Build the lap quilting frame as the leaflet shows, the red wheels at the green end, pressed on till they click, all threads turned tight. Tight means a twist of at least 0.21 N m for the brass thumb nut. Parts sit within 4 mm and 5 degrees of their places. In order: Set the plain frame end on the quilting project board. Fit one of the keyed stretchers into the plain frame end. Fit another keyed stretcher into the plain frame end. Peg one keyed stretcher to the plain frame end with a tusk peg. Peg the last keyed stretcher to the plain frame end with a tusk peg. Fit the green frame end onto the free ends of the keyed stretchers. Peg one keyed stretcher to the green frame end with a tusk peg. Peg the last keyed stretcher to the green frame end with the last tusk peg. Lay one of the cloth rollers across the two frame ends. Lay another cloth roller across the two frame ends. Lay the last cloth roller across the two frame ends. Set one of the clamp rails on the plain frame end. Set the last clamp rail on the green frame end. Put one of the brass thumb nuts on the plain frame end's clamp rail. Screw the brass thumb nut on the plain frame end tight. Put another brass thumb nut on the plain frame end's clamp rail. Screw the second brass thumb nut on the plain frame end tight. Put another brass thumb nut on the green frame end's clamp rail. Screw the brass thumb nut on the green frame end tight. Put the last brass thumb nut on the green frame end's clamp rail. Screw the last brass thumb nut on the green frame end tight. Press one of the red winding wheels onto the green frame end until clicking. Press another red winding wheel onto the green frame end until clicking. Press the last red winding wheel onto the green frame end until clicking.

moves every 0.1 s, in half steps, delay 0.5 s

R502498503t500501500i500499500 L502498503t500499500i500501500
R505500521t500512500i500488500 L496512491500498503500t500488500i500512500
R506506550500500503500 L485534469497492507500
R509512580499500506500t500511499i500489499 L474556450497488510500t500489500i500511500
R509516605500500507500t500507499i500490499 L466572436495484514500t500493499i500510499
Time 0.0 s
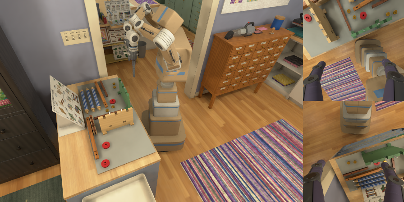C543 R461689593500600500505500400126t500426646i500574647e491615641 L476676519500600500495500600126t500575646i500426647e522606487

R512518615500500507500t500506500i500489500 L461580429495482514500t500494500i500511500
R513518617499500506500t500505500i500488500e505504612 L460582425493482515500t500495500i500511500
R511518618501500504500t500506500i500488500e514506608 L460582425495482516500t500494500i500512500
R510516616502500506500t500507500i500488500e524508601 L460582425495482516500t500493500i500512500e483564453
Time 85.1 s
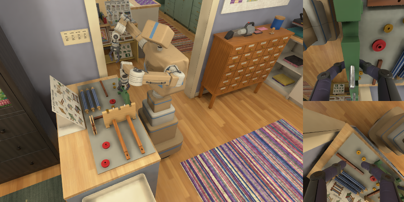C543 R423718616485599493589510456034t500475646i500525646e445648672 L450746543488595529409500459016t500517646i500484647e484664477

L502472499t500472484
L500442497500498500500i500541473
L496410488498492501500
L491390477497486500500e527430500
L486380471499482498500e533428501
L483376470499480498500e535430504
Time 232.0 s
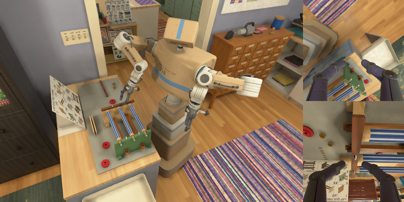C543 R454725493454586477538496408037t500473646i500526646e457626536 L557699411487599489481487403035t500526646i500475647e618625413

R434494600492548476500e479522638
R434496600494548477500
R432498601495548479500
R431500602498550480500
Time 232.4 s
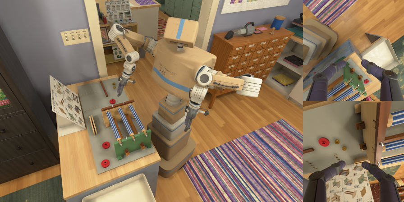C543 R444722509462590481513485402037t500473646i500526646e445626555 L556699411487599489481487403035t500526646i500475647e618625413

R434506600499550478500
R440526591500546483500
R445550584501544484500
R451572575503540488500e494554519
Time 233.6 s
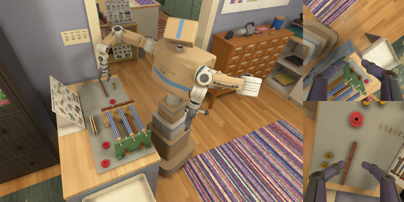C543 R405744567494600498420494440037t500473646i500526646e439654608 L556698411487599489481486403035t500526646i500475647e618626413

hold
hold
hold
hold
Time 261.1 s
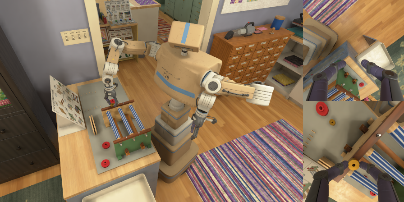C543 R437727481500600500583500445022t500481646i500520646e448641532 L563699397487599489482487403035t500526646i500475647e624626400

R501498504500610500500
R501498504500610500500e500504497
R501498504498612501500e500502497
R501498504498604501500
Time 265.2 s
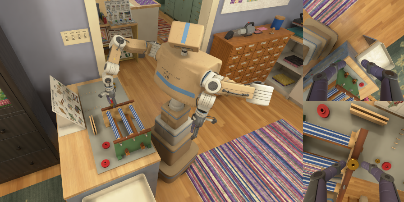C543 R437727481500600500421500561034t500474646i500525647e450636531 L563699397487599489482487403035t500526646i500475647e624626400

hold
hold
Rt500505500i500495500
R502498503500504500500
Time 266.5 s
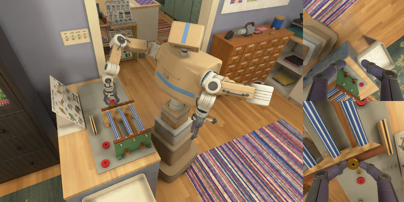C543 R437727481500600500402500520024t500479647i500520647e450635531 L563699397487599489482487403035t500526646i500475647e624626400

R500496503498614501500
R500496503500612500500e502500496
R499498506500616500500
R501496504501612502500e504498495
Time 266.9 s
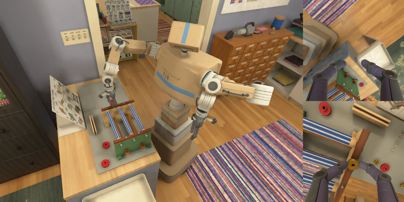C543 R437727481500600500446500584022t500480646i500518646e448640532 L563699397487599489482487403035t500526646i500475647e624626400

R500498503500614500500e505494494
R500498503500614500500
R501496504500614500500e502500496
R501496504500612500500
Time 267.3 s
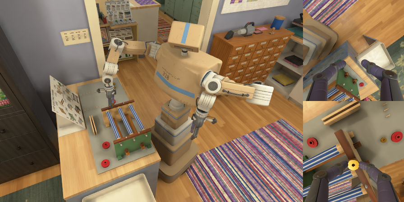C543 R437727481501600500526500597022t500480646i500519646e448641532 L563699397487599489482487403035t500526646i500475647e624626400

R501496504500612500500e504496495
R501498504500614500500
R501496504500614500500e502500496
R501498504500614500500e502500496
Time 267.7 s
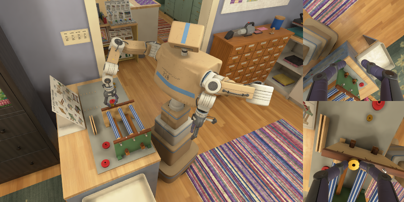C543 R437727481500600500583500555022t500481646i500519647e448641532 L563699397487599489482487403035t500526646i500475647e624626400

R501498504500612500500
R501498504500612500500e503502493
R501498504500612500500e505494494
R501496504500614500500
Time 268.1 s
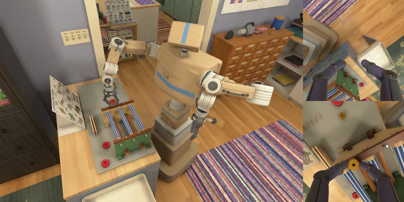C543 R437727481500600500594500467022t500481646i500519647e448641532 L563699397487599489482487403035t500526646i500475647e624626400

R500496503500614500500e502502496
R500498503500616500500e504498495
R501496504500612500500e504496495
R500496503500612500500
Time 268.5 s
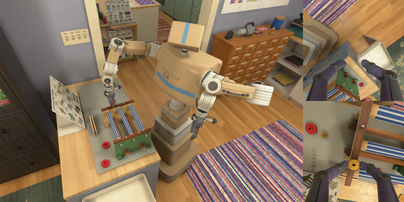C543 R437728481500600500541500409022t500481646i500520647e448640532 L563699397487599489482487403035t500526646i500475647e624626400

R500498503500606500500
R500498503500568500500
hold
R500496503498504501500
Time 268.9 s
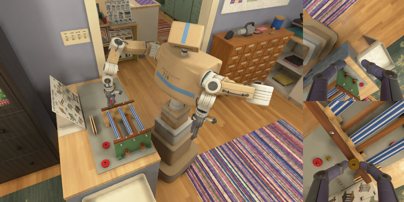C543 R437728481500600500469500405022t500481646i500520647e448640532 L563699397487599489482487403035t500526646i500475647e624626400

hold
hold
R501498504500496500500t500508497i500489496
R501498504500486500500t500503499i500496499
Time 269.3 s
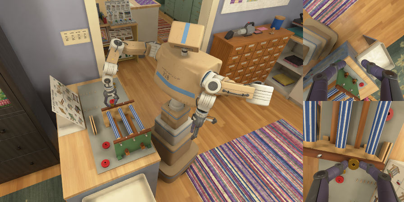C543 R437728481500600500416501446022t500481646i500519646e447643532 L563699397487599489482487403035t500526646i500475647e624626400

R500496503500450500500t500499500i500501500e508484494
R500496503500412500500t500497500i500503500
R501498504500390500500t500495500i500505500
R502498503500388500500t500495500i500506500
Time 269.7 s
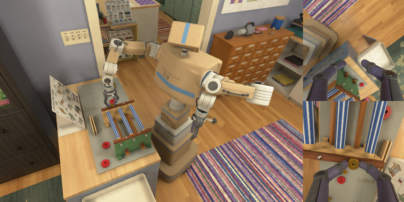C543 R437727481500600500414500448022t500480646i500519646e447643532 L563699397487599489482487403035t500526646i500475647e624626400

R502498503500386500500t500497500i500504500
R502498503500384500500i500502500
R502498503500388500500
R500496503500386500500e502500496
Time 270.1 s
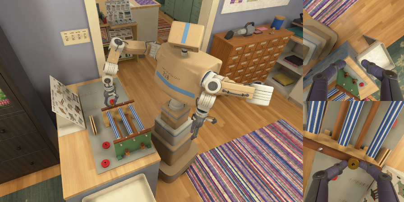C543 R437727481500600500437500422026t500478647i500520647e448640532 L563699397487599489482487403035t500526646i500475647e624626400

R500496503500388500500
R501500504500386500500e500504497
R502498503500384500500e500504497
R502498503500386500500e498510497
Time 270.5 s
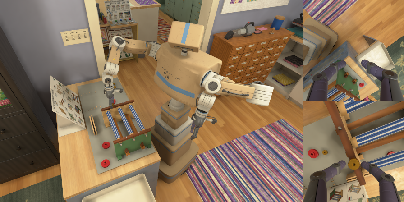C543 R437728481500600500514500401035t500474646i500525647e450637531 L563699397487599489482487403035t500526646i500475647e624626400

R500496503500386500500
R500498503500384500500e503502493
R501498502500386500500
R502498503500388500500e500504497
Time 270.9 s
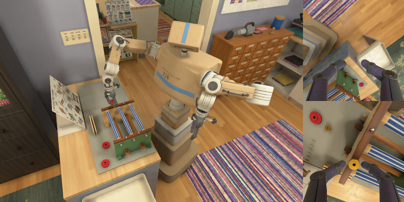C543 R437727481500600500582500443035t500474646i500525647e450636531 L563699397487599489482487403035t500526646i500475647e624626400

R501496504500388500500
R501498504500388500500e500504497
R500498503500388500500e499506498
R501500504500386500500e498508497
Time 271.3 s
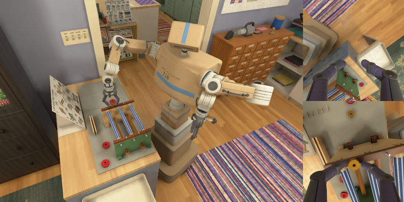C543 R437727481500600500597500523035t500474646i500525647e450636531 L563699397487599489482487403035t500526646i500475647e624626400

R502498503500388500500
R502498503500386500500e502502496
R500496503500386500500
R500498503499384498500e499506498
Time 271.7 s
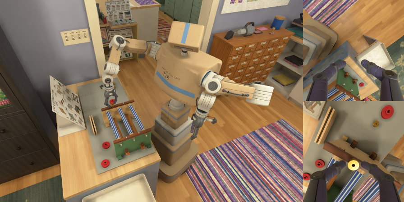C543 R437727481500600500550500586035t500474646i500525647e450636531 L563699397487599489482487403035t500526646i500475647e624626400

R500496503499386498500e497508500
R501498504500386500500
R502498503500386500500
R502498503500392500500
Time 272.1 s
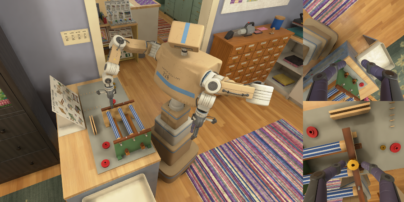C543 R437728481500600500461500592035t500474646i500525647e450636531 L563699397487599489482487403035t500526646i500475647e624626400

R501498504500430500500
hold
hold
hold
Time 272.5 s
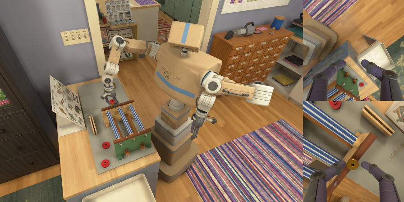C543 R437727481500600500406500534035t500474646i500525647e451635531 L562699397487599489482487403035t500526646i500475647e624626400

Rt500506500i500495500
R501498502498502501500
R501498502498506501500t500506500i500495500
R500498503500514500500t500501500i500495500
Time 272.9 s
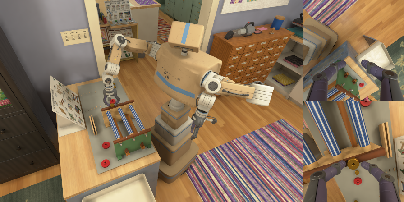C543 R437727482500600501400500493035t500474646i500525647e452634531 L563699397487599489482487403035t500526646i500475647e624626400

R500498503500550500500i500495500
R500498503500588500500i500498500
R501498504499608498500t500507498i500495498
R501498504500614500500t500511496i500490496
R501498504500616500500t500513495i500486494
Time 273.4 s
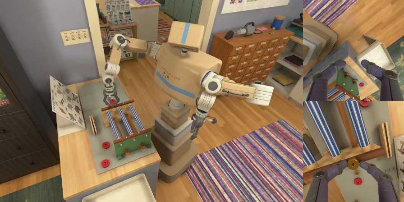C543 R437727481500600500400500495026t500478647i500521647e451634531 L563699397487599489482487403035t500526646i500475647e624626400

R501498504500612500500
R501496504500612500500e496514498
R501496504500612500500t500511496
R500496503500612500500e502500496
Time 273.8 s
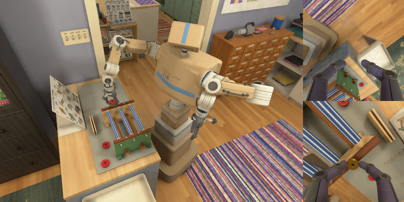C543 R437727481500600500412500547025t500478647i500519647e450637531 L563699397487599489482487403035t500526646i500475647e624626400

R501498504500612500500
R501496504501616502500e505496494
R500496503500614500500e505494494
R500496503500612500500
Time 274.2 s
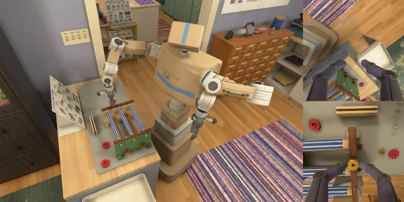C543 R437728481500600500485500599022t500480646i500518646e448641532 L563699397487599489482487403035t500526646i500475647e624626400

R500496503500614500500e502500496
R501498504500614500500e504498495
R501496504500614500500e504496495
R501496504500614500500
